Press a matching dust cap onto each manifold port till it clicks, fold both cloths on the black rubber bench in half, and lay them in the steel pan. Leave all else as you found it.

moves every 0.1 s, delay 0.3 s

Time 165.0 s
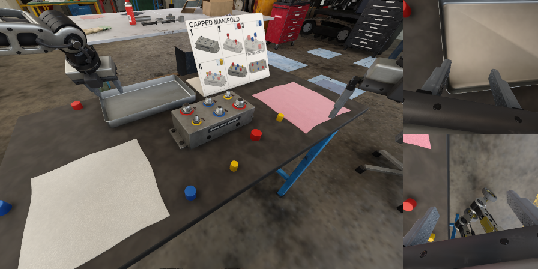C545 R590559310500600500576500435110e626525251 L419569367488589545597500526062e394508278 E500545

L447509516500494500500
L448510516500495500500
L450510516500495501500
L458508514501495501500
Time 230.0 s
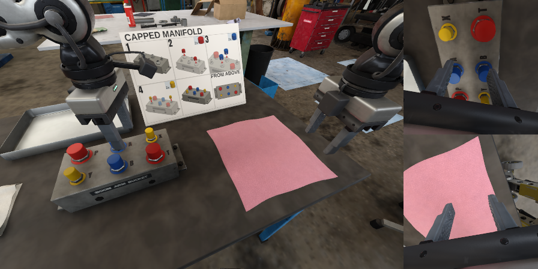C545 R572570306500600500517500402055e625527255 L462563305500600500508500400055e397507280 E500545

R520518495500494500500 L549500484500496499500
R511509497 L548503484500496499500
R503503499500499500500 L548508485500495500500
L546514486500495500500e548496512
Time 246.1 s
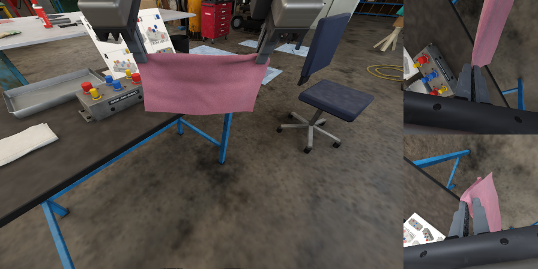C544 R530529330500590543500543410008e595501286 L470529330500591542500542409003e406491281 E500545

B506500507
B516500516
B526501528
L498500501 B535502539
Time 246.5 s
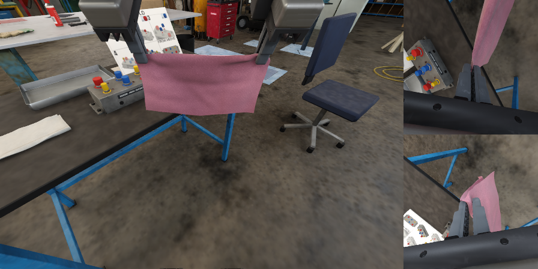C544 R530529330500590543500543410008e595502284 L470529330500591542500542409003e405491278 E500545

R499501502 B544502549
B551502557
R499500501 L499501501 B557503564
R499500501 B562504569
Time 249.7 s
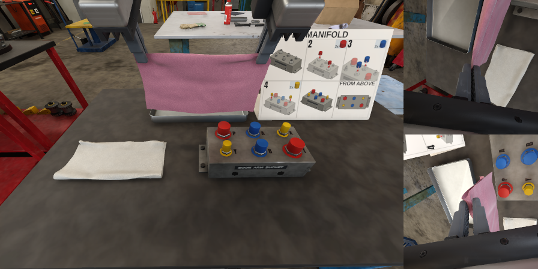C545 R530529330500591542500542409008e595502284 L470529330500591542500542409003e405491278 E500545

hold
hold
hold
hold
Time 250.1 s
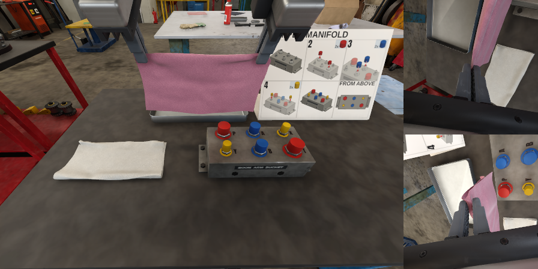C545 R530529330500591542500542409008e595501284 L470529330500591542500542409003e405491278 E500545

hold
R500504512502500500500 L500504512502500500500
R499508525503500500500 L499508525503500500500
R498513539505500500500 L498513538505500500500
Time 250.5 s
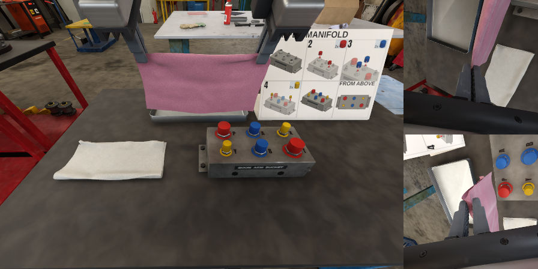C545 R530529330500591542500542409008e595501284 L470529330500591542500542409003e405491278 E500545

R498515546507500500500 L498515546506500500500
R498516549507500500500 L498516549507500500500
R498516550507500500500 L498516550507500500500
R497516550508499500500 L497516550508500500500e513511514
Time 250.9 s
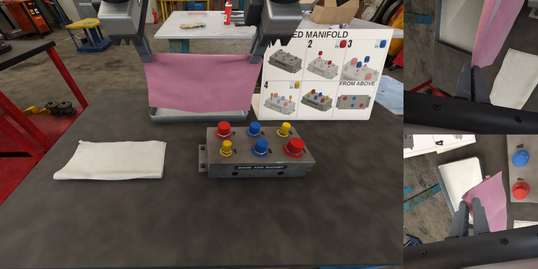C545 R530534345500588548500548412008e592505288 L470534345500588548500548412003e408495282 E500545

R498516550508499500500 L497516550508500500500
R498515550508500501500 L498516549508500500500
R498515550507500501500 L498516549507500500500
R498515548507500500500 L498515548507500500500
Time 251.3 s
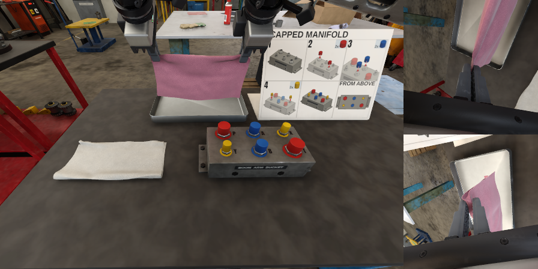C545 R529541366500582557501557418008e586510293 L469541366500582557500557418003e413501289 E500545

R498514545507500500500 L498515545507500500500
R498514542507500500500 L498514542506500500500
R498513540506500500500 L498513540506500500500
R499511534505500500500 L499511534505500500500
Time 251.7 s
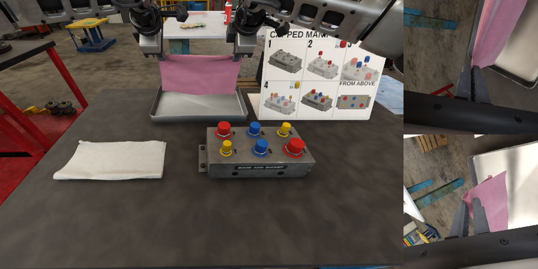C545 R528548386500577564500564423008e576516298 L468548386500577564500564423003e422508295 E500545

R499510526504500500500 L499510525504500500500
R499514510501500500500 L500514509502500500500
R499519495499500500500 L500520495499500500500
R501523488498500500500 L500524488497500500500
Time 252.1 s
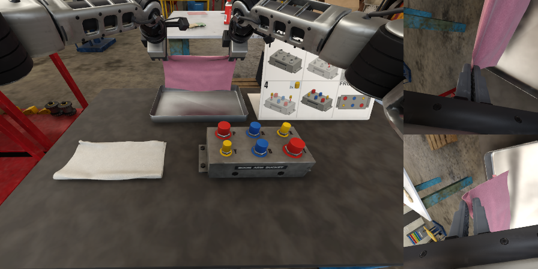C545 R527553400500573568500568427009e567520301 L467552399499573568500568427003e430514299 E500545

R501525486497500500500 L500524486497500500500
R500527483495500500500 L500526484496500500500
R500527481494500500500 L500527481495500500500
R500527479494500500500 L500527479495500500500
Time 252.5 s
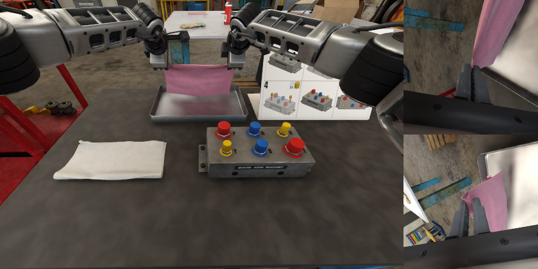C545 R527562397500574567500567426009e568525301 L467562397499575566500566425003e428518300 E500545

R501527478494500500500 L500526478495500500500
R500526478494500500500 L500526478494500500500e491503498
R500526478494500500500 L501527478493500500500e493504498
R501527478494500500500 L500527478494500500500e493503498
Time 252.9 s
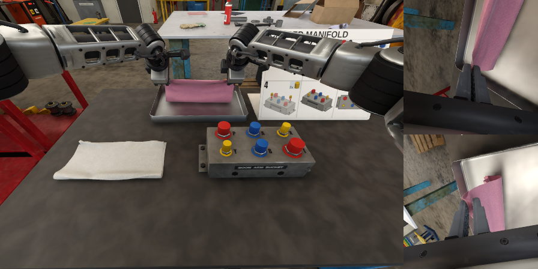C545 R527574388500580561501561420008e574528300 L467574388499579561500561421003e423520299 E500545

R500526478494500500500 L500526478494500500500e493504498
R500524480495500500500 L500523480495500500500e494506499
R500520483496500500510 L500520483495500500509
R500512489497500500504 L500512489
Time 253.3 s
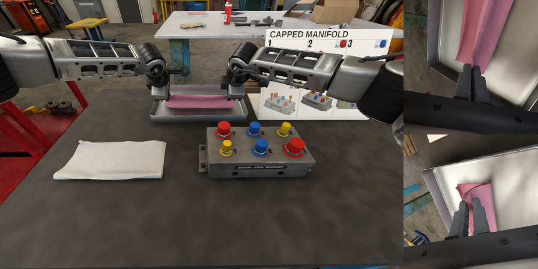C545 R527585379500584554500554416008e578532299 L467585379500584554500554416003e420522298 E500545

R501503495499500500516 L500503494499500500520
R500498497 L500499496
R500497496 L500497497
R500496495 L500496496
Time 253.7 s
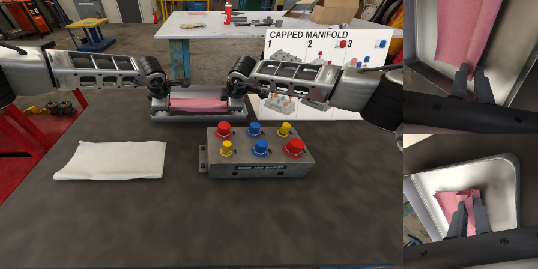C545 R527591374500586550500550414014e580534298 L467591373500586550500550414024e418523297 E500545

R500493494 L501493494
R500486489498500500500 L501485489498500500500
R500478483495500500500e507483497 L500477483495500500500e496493499
R500468475492500500500 L500468475493500499500e490481492
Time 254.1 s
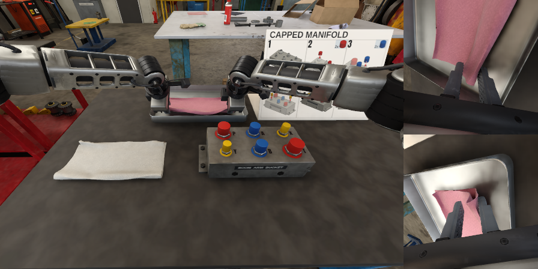C545 R527590372500586550500550414024e582533298 L467590372499586550500550414024e417523297 E500545

R500462469490500500500 L500462469491500499500
R500460464487500500500 L500460464487500500500
R498461462485500500531 L499462462484500500531
R490467461485500500500 L490468461484500500500
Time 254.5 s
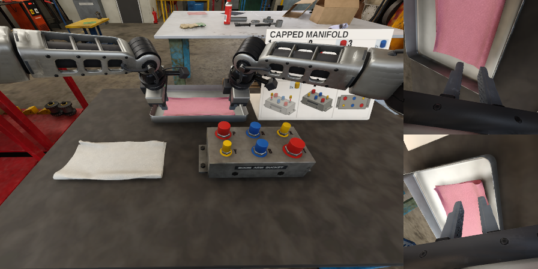C545 R527576362500591542500542409024e586525296 L467576362500591542501542409024e412514293 E500545

R480474461486500500500 L480474461486500500500
R468485464489500499500 L469485464490500500500
R459494467493500499500 L461494468493500500500
R455499470495500500500 L456499470494500500500
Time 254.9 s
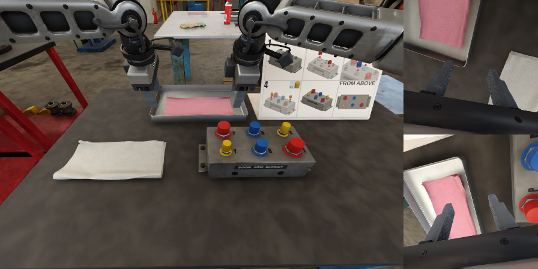C545 R523562346499597522500522403055e584517295 L463562345500598522501522402055e407508288 E500545

R454500471495501500500 L455500470495501500500e466504469
R455500471495501500500 L456501470495501500500
R455500470495500500500 L456501470495500501500
R455500471495500501500 L456500471495500501500
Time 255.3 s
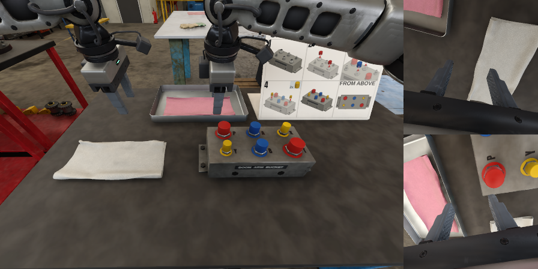C545 R505561332500599513500513401055e572515299 L446560332500599514500514401055e392509276 E500545

R455500471496501501500 L456500471495500500500
R455500471496501500500 L456500471495500500500
R456502471496500500500 L456502471495500500500
R460511472496500500500 L460512472495501501500
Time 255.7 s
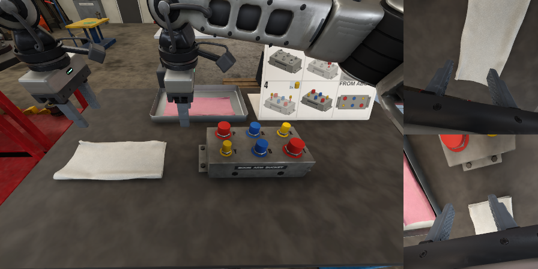C545 R486561320500600507499507400055e556514301 L427561319500600507499507400055e380514261 E500545

R467523475496500501500 L467523474496501501500
R480537482 L480537481
R492545488 L492544488
R498541492 L499540493
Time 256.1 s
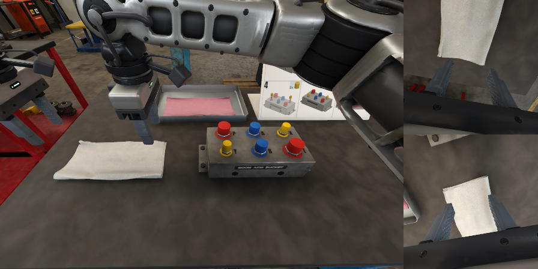C545 R469565308500600501499501400055e540517299 L410566307500600501498501400055e373523246 E500545

R500530495500500500500 L500529495
R500515498 L500516497
hold
hold
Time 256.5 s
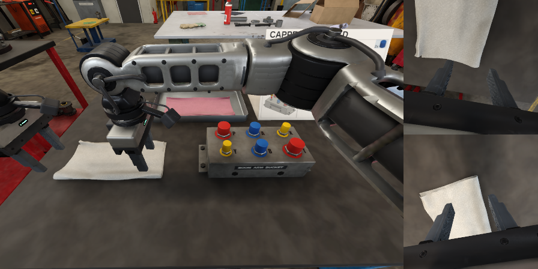C545 R466582304500600500498500400055e539525300 L408582303500600500498500400055e371528241 E500545

R501500500
hold
R500502500 L500501500
R501509497502499500500 L500509497502499500500
R502516494504498500500 L499517494504498500500
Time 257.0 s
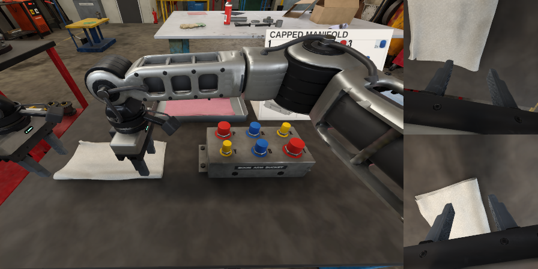C545 R467583304500600500499500400055e539525300 L408583303500600500498500400055e371528241 E500545

R502520493505498500500 L499521493505498500500
R501521495504498500500 L499521494504498500500
R501519497 L500519497
R500516499501500500489 L500515499501500500489
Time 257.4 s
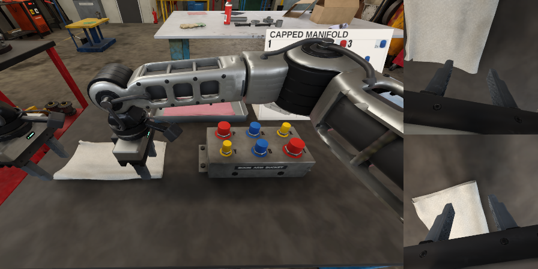C545 R467588302500600504500504400055e539527301 L408588301500600504500504400055e371530237 E500545

R500509502 L500509503
R500503505500500500475 L500503505500500500483
R500502508 L500502508
R500502509500500500484 L500502508500500500485
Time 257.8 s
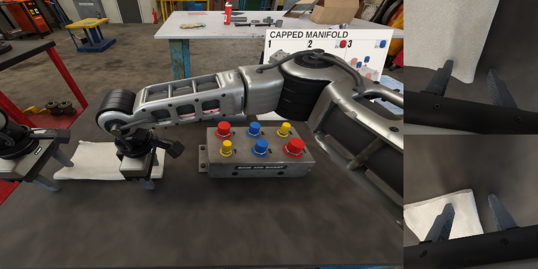C545 R467595301500600507501507400054e539530300 L408595300500600507501507400046e370531235 E500545

R500502510 L500502509
R500502510501500500492 L499502508500500500493
R500502509500500500493 L499502509500500500493
R500502509 L499502509
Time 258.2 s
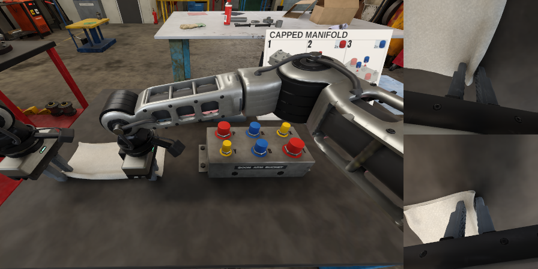C545 R467595304500600507502507400015e539530301 L408595303499600507501507400013e371530239 E500545

R500502508 L499502507
L499502505
hold
hold
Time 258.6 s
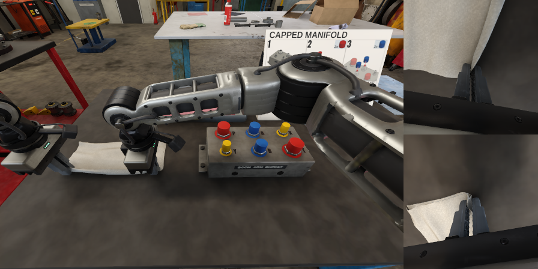C544 R467595307500600507502507400007e539531301 L408595306499600507501507400005e371530242 E500545

hold
hold
hold
R500488506501500500500 L499488505501500500500
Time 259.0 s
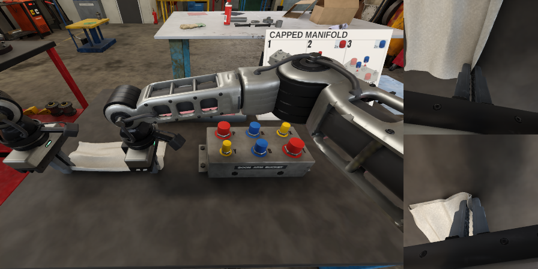C544 R467595307500600507502507400007e539531301 L408595307499600507501507400005e371530242 E500545

R500472509502500500500 L499472509502500500500e501493499
R501457511503500500500 L500457511503500500495e502489502
R501449512504500500500 L501449512504500500500
R503446516506500500500 L504447516505500500500
R506446519508500500500 L507447519507500500500
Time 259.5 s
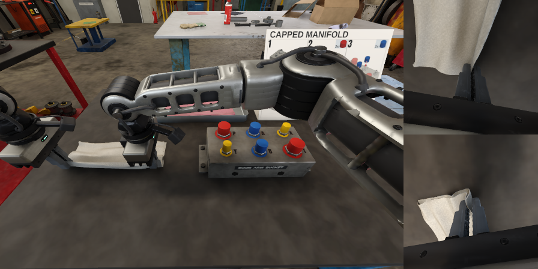C545 R467588309500600508501508400007e539525300 L407588309500600509501509400003e371527242 E500545

R511448522510500500500 L511448522510500500500
R515451525512500500500 L514450525513500500500
R519458531514500500500 L519457531514500500500
R524466537513500500500 L524466538513500500500e512478524
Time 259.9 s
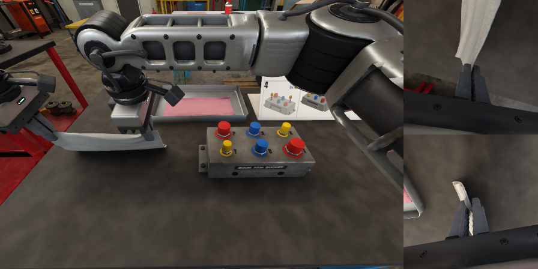C545 R469565317500598518501518402007e542512299 L410565316500598518501518402003e373522246 E500545

R529480543511500500500 L529480544512500500500
R532493547510501500500 L531492547511500500500
R532499548509501500500 L532500548509500500500
R532500548509500500500 L532501548509500500500
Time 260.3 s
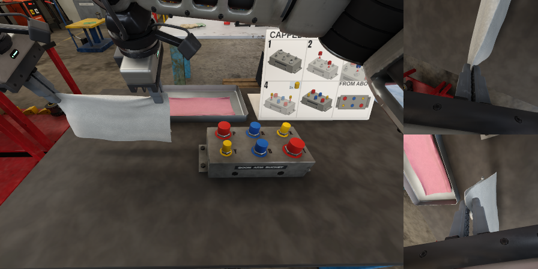C545 R477549328499594535502535406007e548505298 L417549328500594534501534406003e376516253 E500545

R533501548509500500500 L533501548509500500500
R533501548509500500500 L533501548510501500500e529493533
R533500547509500500500 L533502548510501500500e531493531
R533500547509500500500 L532502548509500500500e533498531
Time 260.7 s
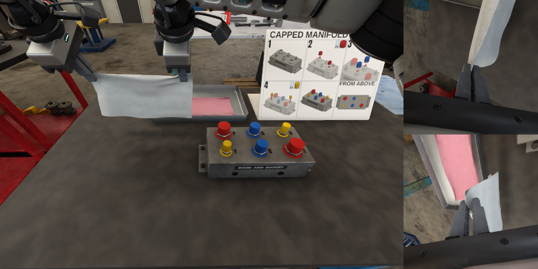C545 R492547351499587549501549413007e560507298 L432547350499588548501548412003e388509272 E500545

R532501547509500500500 L531502547509500500500
R530503545508500500500 L530504546509500500500
R528505542506500500500 L528507543507500500500
R526507539505500500500 L526509540505500500500
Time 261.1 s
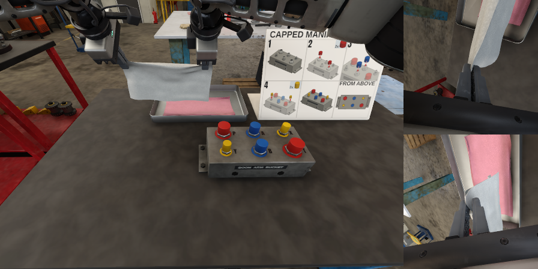C545 R505547369499581558501558419007e565509299 L445547369500582558501558418003e399507282 E500545

R525509537505500500500 L525511538505500500500
R524510536504500500500 L524511537505500500500
R521509531503500501500 L521510532504500501500
R516507525503500501500 L516509525503500501500
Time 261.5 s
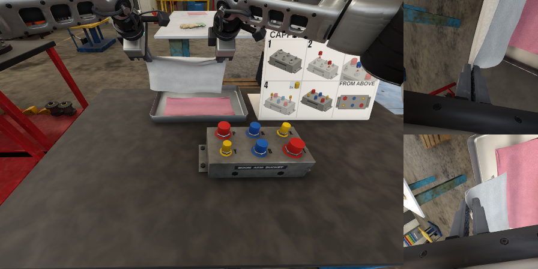C545 R519550390500575566501566425007e567516300 L459549389500575566501566425003e419512295 E500545

R508503514 L508506514
hold
hold
hold
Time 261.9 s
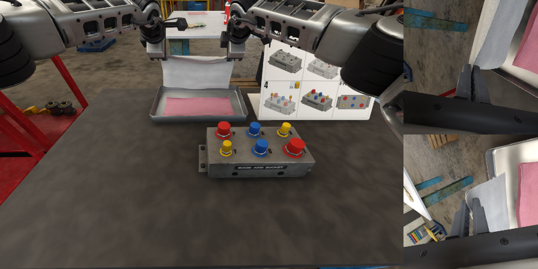C545 R527553402499572569501569428007e563520301 L467553401499572569500569428003e433516300 E500545

hold
hold
L500500500
hold
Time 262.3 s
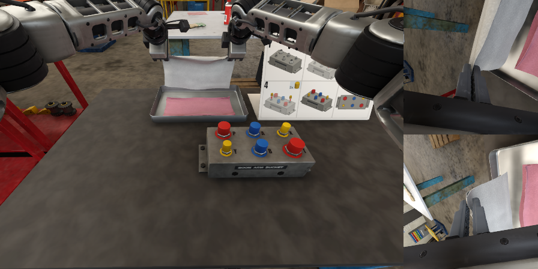C545 R527553402499572569501569428007e563520301 L467553402499572569500569428003e433516300 E500545

hold
hold
hold
hold
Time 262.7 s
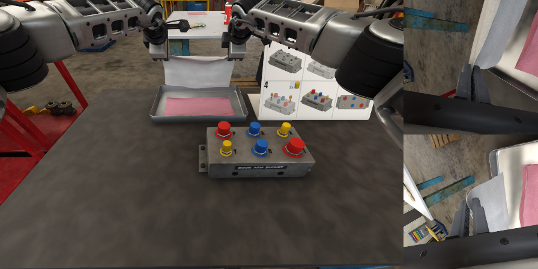C545 R527553402499572569501569428007e563520301 L467553402499572569500569428003e433516300 E500545

hold
hold
hold
hold
